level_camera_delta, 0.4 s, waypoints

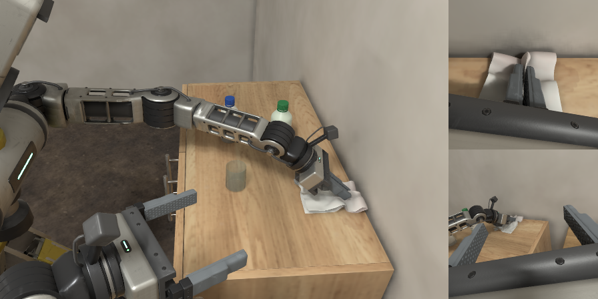R -17 360 318, 85 7 53, 53 -1 -85, 110. L 276 592 628, 77 62 -14, -18 -1 -98, 5. Camera 610, 0 60 80, 100 0 0

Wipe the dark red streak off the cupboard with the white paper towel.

R501500500500500500500 L498506535501494504500
